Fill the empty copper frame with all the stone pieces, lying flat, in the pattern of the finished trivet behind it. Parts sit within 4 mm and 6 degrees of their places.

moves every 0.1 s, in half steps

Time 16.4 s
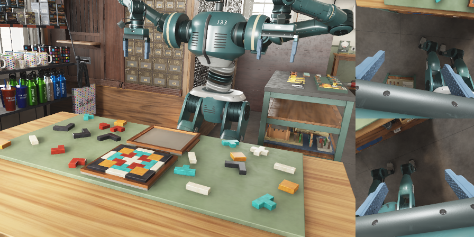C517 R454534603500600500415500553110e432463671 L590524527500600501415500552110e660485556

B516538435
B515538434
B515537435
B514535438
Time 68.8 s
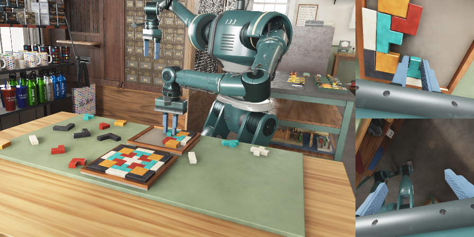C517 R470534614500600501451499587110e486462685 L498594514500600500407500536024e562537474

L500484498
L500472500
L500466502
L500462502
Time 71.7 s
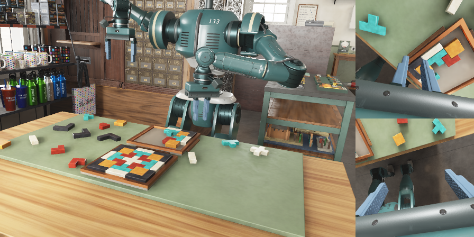C517 R442534566500600501409499541110e413462632 L524575501500600500403500474024e598530503

B503491522
L500500500
hold
hold
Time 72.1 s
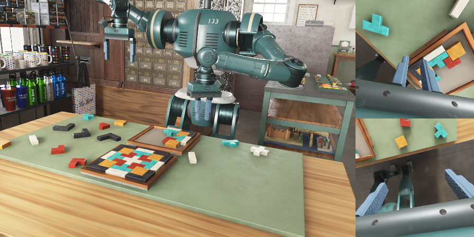C517 R441534562500600501407499538110e410462628 L525575501500600500404500471024e600530506

hold
hold
L521508494500490500506
L547516488500480500500
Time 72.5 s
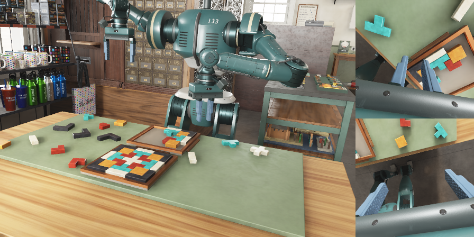C517 R441534562500600501407500538110e410462628 L527576501500600500405500468026e601530506

L577524481500470500500
L598530475500460500500
L605534472500456500500
L605534472500456500500
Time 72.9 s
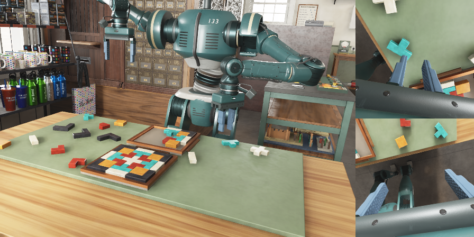C517 R442534562500600501407500538110e410462628 L548583495500600500419500441030e619529513

L607530473500456500500
L602524474500458500500
L583524478500466500500
L562526485500474500500
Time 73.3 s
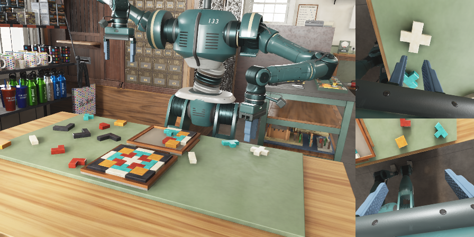C517 R442534562500600501407500538110e410462628 L568589490500600500439500421030e634525522

L532518492
L511506498498496498500
hold
L498500500500500500500
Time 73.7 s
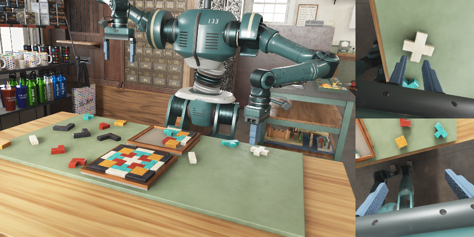C517 R441534562500600501407499538110e410462628 L571590489501600500442500418030e636524524

hold
hold
L500512498
L500522498500502500500
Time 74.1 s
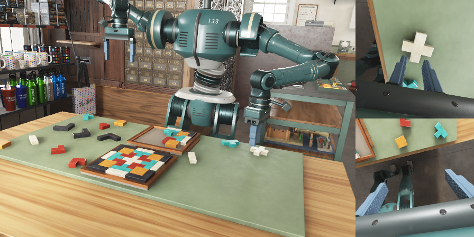C517 R441534562500600501407499538110e410462628 L570591489500600500442500418030e636524524

L500526498
L500522500500502500486
L500512500
L500504500
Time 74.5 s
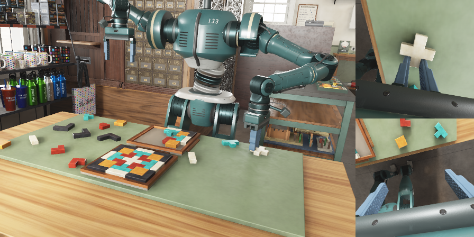C517 R442534562500600501407499538110e410462628 L571595489500600500441500419019e635526524

hold
L500498500
L500484500500500500496
L496468499
L477462504500496500500
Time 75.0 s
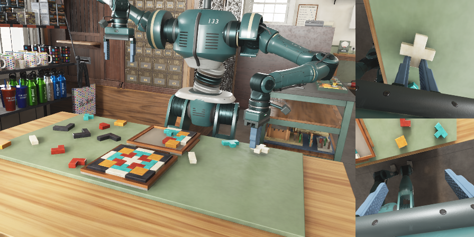C517 R442534562500600501407499538110e410462628 L570592489500600500441500419019e635525524

L453464512500494500500
L422462516500494500500
L401464521500492500500
L392474523500492500500
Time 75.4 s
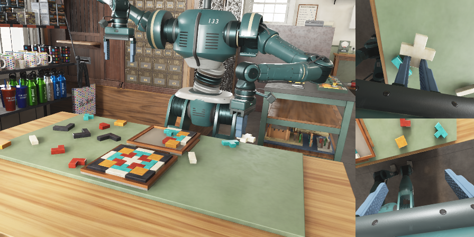C517 R442534562500600501407499538110e410462628 L555584492500600500445500416019e626528517

L390486523500492500500
L390494523500490500500
L390498523498490500500
L390500523498490500500
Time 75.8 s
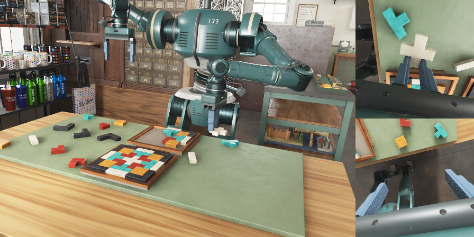C517 R442534562500600501407499538110e410462628 L535582497500600500451500413019e605534510

L392502523500492500500
L392504523500492502500
L393504521500490502500
L390506523500490502500
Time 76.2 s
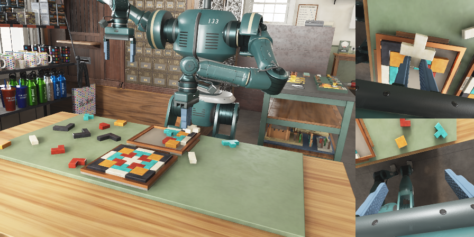C517 R442534562500600501407499538110e410462628 L508583503500600500458501409019e583537507

L394508522498492500500
L413516519498494500500
L437520513500494502500
L469516505500496502500
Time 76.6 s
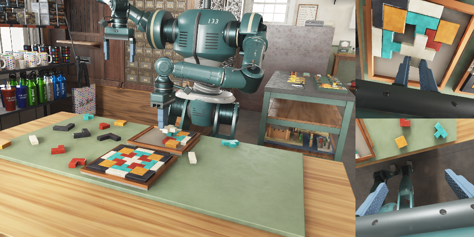C517 R441534562500600501407499538110e410462628 L490586507501600500463500407019e564538510

hold
hold
L502498500
L500500500
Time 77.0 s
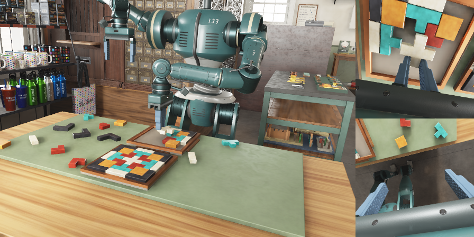C517 R442534562500600501407499538110e410462628 L489587507500600500463500407019e563538511

L502510502
L501522504
L501528504
L502528502
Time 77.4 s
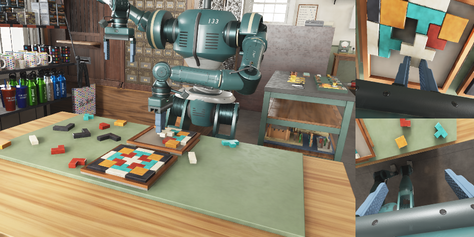C517 R442534562500600501407499538110e410462628 L489591508500600500463500407019e564539511

L502520500500502500500
L500512500500502500510
L500504500500500500505
hold
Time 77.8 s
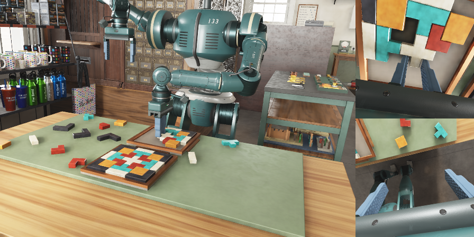C517 R442534562500600501407499538110e410462628 L489594508500600500463500407025e564540512

hold
R498500502500502500460 L500498500
R487500506500516500460 L500486500
R472502509500534500460 L502472498
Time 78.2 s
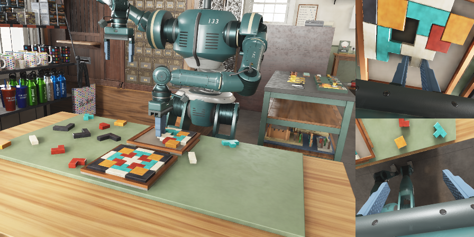C517 R440534563500600501409499542097e410463629 L489593508500600500463500407024e564540512

R454504516500554500460 L522466492e520494491
R443508524500570500460 L549470487
R440512528500578500460 L580470476
R440516528500578500460 L599468467
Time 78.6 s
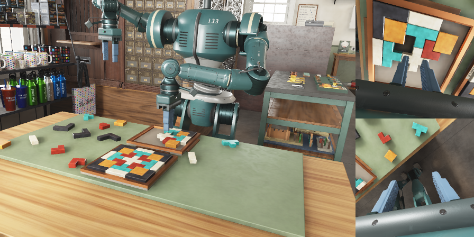C517 R430536567500600500439500579061e408471638 L499586504500600500463500407024e573538509

R442522528500576500468 L610464465
R444530529500574500500e499546540 L612460465
R446538527502572502500e506518534 L612458463
R451542522502568502500e512490524 L610458465
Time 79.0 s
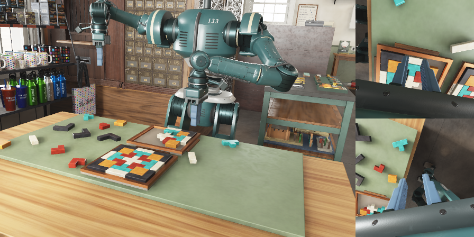C517 R419541573501600500483500598030e407481647 L519579497500600499463499407024e596534507

R456548517500566500500 L612458465
R461554511500564500500 L608460467502500500500
R469558503500560502500 L589468471
R474562495500556500500 L563478479
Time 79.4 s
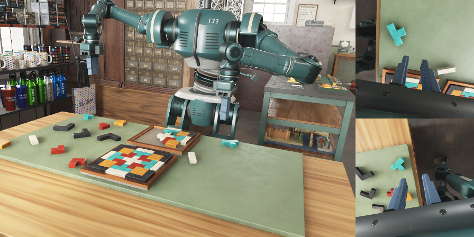C517 R410554576500600500536500593029e408480648 L545569489499600500463500407024e616527510

R479564490500554500500 L532488490
R482564485500554500500
R487564479500552500500
R490564478500552500500
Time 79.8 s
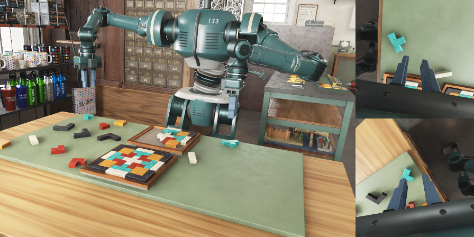C517 R406567573501600500569499573029e404492645 L549568488500600500463500407024e619525512

R492564476500552500500
R494562477500552500500
R496562475500550500500
R498560475500548502500
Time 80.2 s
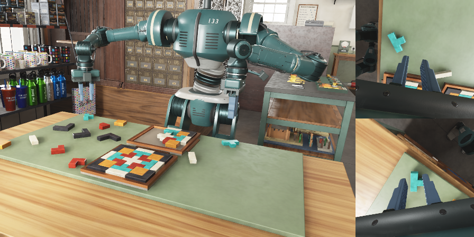C517 R405579568501600500589499545029e404516642 L549568488500600500463500407024e619525512

R500550480500540502500
R501536486500530500500
R499518492500516500500
hold
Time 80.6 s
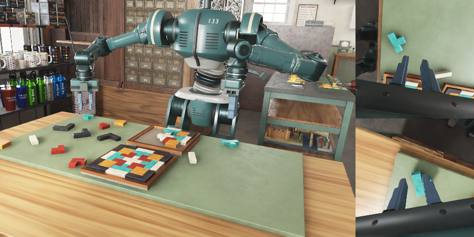C517 R405589564500600500598500520029e406526639 L549568488500600500463500407024e619525511

hold
hold
R504514499
R507528497498500502500
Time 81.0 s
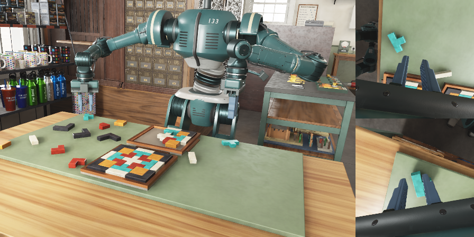C517 R406591564500600500598500520029e406527639 L549568488500600500463500407024e619525511

R505530497
R502522498500500500486
R502512498
R500504500
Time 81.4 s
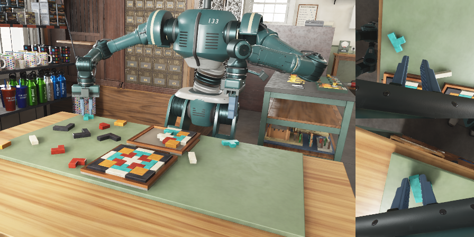C517 R406595564500600500598500520021e407530638 L549568488500600500463500407024e619525511

hold
R500498500
R500484500
R503468496500498500496
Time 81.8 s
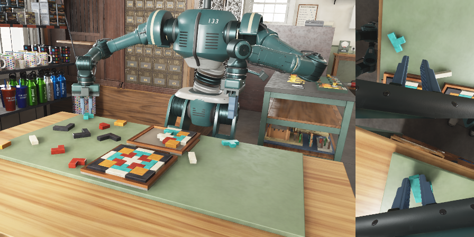C517 R406593564500600500598500520019e407529638 L548568488500600500463500407024e619525511

R517462483500494500500
R539464466500486500500
R565468445500476500500
R583470425500470500500
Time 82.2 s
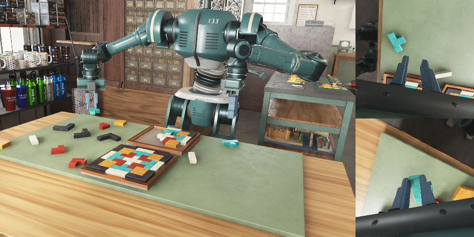C517 R416585555500600500595500532019e407533632 L549568488500600500463500407024e619525512

R590480419500468500500
R592488417498466500500
R592494417498468498500e525528397
R592496417500468498500e521506394
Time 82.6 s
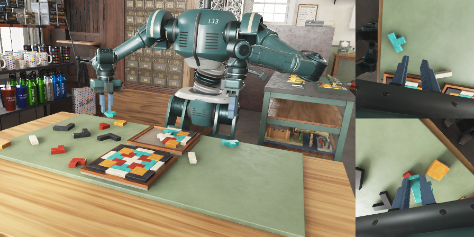C517 R436583536500600500584500554019e412543610 L549568488500600500463500407024e619525511

R590498419500468500500e527498395
R592500417498466500500e533494396
R592502417498466498500e540490400
R592502419498466498500
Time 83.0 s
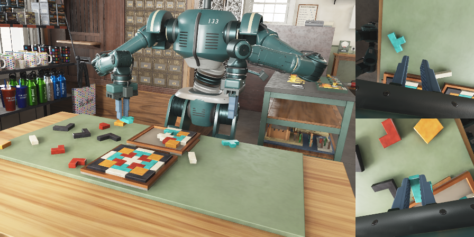C517 R452583521500600500570500571019e419542587 L549568488500600500463500407024e619525511

R592504419498468500500
R592508419498468500500
R590510419498466500500
R587512422498468500500
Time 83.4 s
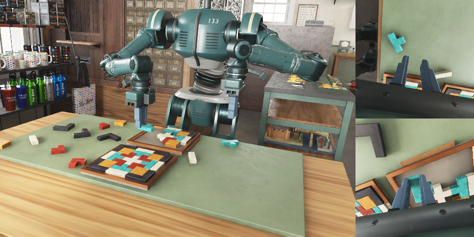C517 R472584503500600500550500586019e434540568 L549568488500600500463500407024e619525512

R573516434498474500500
R551522452500482500500
R527516476500490498500
R507506493
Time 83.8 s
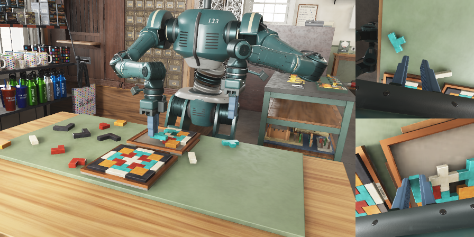C517 R484588493500600500537500593019e446537558 L549568488500600500463500407024e619525512

R498500500498500500500
hold
hold
R498506500
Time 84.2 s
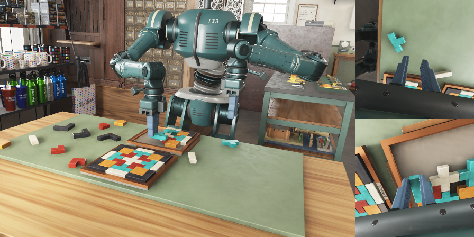C517 R483588493500600499537501593019e446538558 L549568488500600500463500407024e619525512

R496512499
R498520500
R502524500
R502520500
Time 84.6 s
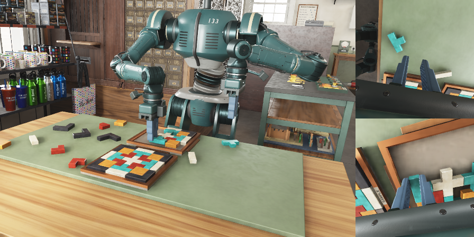C517 R483592493500600499537501593019e446539559 L549568488500600500463500407024e619525512

R502512500500498500510
R502504500500498498505
R500500500
R498486500
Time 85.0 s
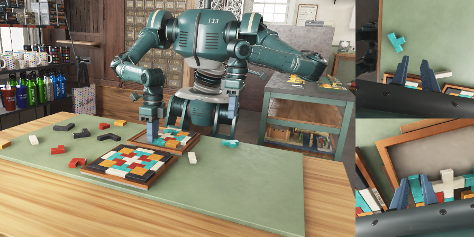C517 R483593493501600500536500593024e447539559 L549568488500600500463500407024e619525512

R496472501500498500506
R479466513500486502500e478496508
R457470527500470502500
R431480542500450500500
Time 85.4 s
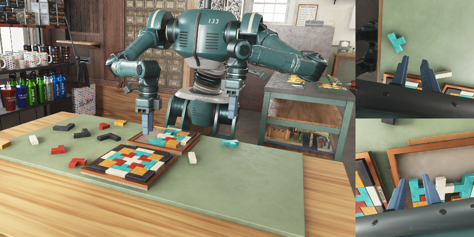C517 R477587496500600499521501598030e441538561 L549568488500600500463500407024e619525512

R411486555498434500500
R402492561498428500500
R402496561500428502500
R402500561502428502500
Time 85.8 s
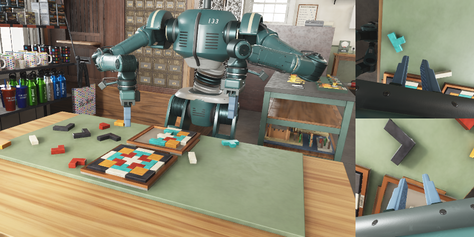C517 R456585510500600499469501595030e423535575 L549568488500600500463500407024e619525512

R402502561500426502500
R402506561500426500500
R404510560500430500500
R422518547500442502500
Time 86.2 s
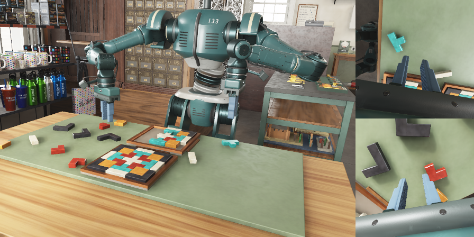C517 R436587523501600500426501567030e410530592 L549568488500600500463500407024e619525512

R445522535500458502500
R470516519500476500500
hold
hold
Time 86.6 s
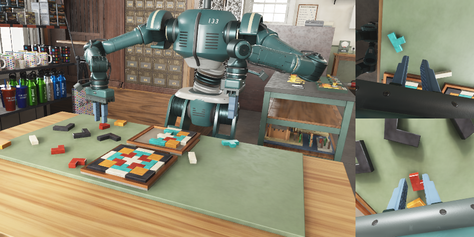C517 R430590526501600500417501555030e407528598 L549568488500600500463500407024e619525512

hold
hold
R504512501
R506522501502502502500
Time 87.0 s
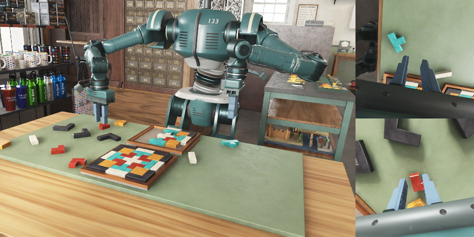C517 R431591526501600500417501556030e408529598 L549568488500600500463500407024e619525511

R504526503
R500522500500500500486
hold
R500504500
